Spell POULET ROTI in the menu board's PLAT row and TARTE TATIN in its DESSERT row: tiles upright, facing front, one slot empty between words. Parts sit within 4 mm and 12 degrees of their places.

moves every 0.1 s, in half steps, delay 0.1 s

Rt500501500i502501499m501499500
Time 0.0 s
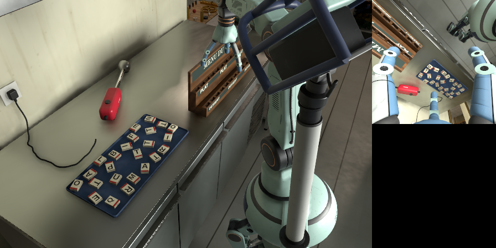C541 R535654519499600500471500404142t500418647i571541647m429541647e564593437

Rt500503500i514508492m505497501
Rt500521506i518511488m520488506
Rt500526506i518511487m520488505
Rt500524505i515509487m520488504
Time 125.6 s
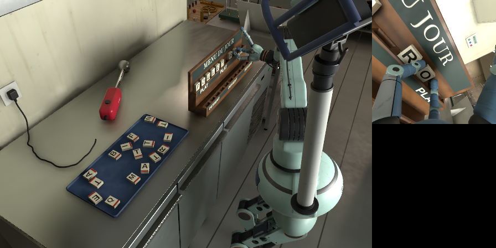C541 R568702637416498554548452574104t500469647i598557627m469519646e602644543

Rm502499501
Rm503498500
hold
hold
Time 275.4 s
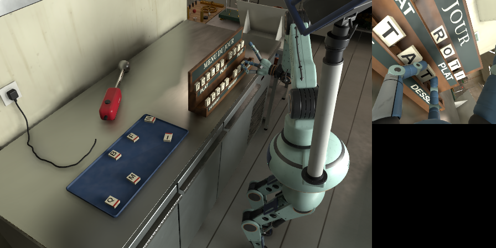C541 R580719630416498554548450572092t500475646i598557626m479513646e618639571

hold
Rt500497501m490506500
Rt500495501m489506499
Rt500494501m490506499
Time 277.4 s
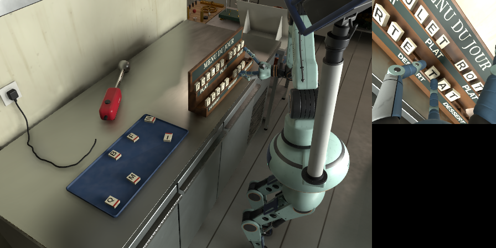C541 R569715595405521524519476595099t500473647i598557627m471517647e613620557

R439478385479446476500
R438478391486444472500
R433478393495440468500
R432480397502436467500
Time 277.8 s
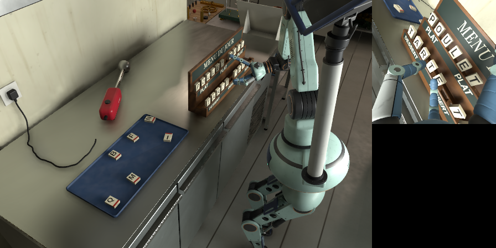C541 R557711573408537489483486598099t500473647i598557627m471517647e605611546

R433482404508436467500
R433486412514436468500
R432488416518436469500
R431492418521436472500
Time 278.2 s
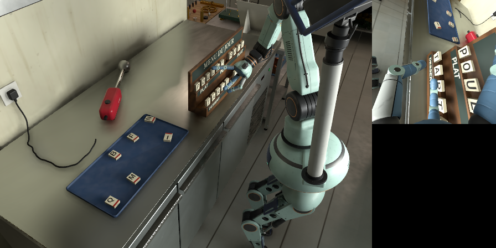C541 R542709550438562452433490574099t500473647i598557627m471517647e591602526

R429494419524438477500
R428498423525440479500
R425502425527442482500
R421506426530446487500
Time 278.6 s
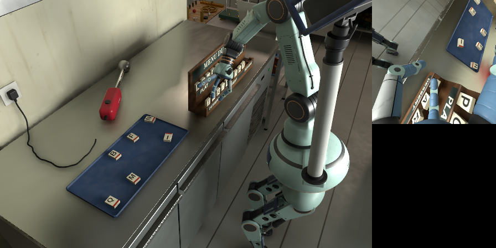C541 R527709532474580446407493535099t500473647i598557627m471517647e582601515

R417510425531446491500
R415514424530448493500
R409520423530452495500
R405528424531456499500
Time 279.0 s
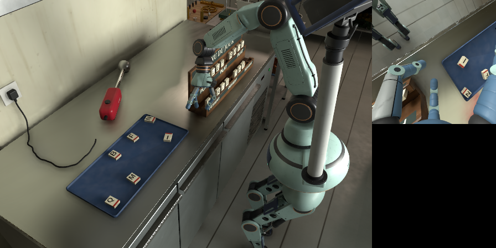C541 R509712516498592461400496496099t500473647i598557627m471517647e572603508

R401534425532458504500
R400540427532464505500
R401548431531468507500
R415550445531472509500
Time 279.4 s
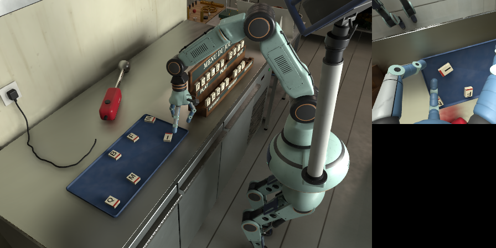C541 R488721501504599485406499467099t500473647i598557627m471517647e557611500

R434544458528478511500
R459534474519486509500
R478524489507494504500
R492514498502498500500
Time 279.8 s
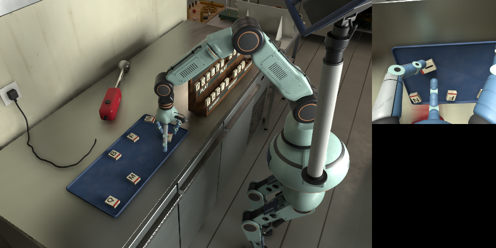C541 R477728495500600500410500456099t500473647i598557627m471517647e549618494

R498506500
R500502500
hold
hold
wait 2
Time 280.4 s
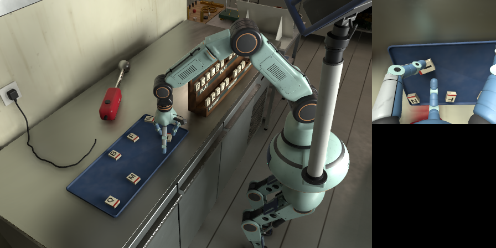C541 R477729495500600500410500456099t500473647i598557627m471517647e548618494

R500504500
R500508500
R500516500
R502524499500502502500
R502528499
